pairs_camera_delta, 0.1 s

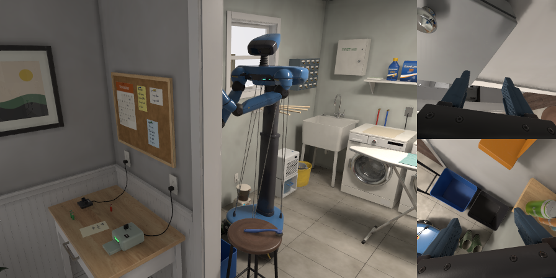R -174 3 2090, -23 97 0, -97 -23 4, 94. L -61 -305 1752, -28 54 -79, -7 81 58, 58. Camera 1770, 0 -95 -30

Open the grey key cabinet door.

R: position x=+0 y=+0 z=+0 | L: position x=-20 y=-46 z=-2 rotation rx=-8.0 ry=+2.8 rz=-0.4
